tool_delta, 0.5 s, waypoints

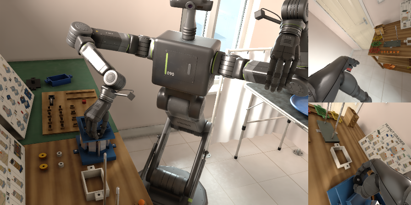R -162 683 980, 0 100 1, -58 0 -81, 22, tips 15 27 124, 24 64 125, 6 63 125, -10 40 65, -21 40 58. L 388 339 839, 0 100 0, 40 0 91, 96, tips 15 12 123, 21 -106 124, 4 -106 125, -13 -107 122, -28 -104 102. Base. Camera 816, 4 47 88, 100 -8 0

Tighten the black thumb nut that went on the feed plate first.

R500500500500500550484t504527491i498487496m499486494r500500494l501501497 L499500500 B500500500
